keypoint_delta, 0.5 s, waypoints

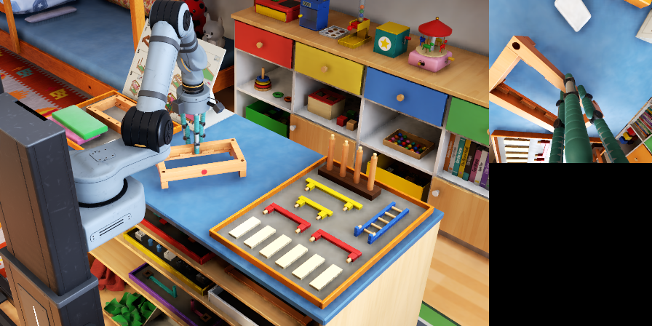R -149 1036 1658, 0 100 1, -26 -1 97, 31. Base. Camera 1106, 0 55 83, 100 -1 0

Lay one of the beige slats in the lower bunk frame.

R516518504490501507514501491 B500500500
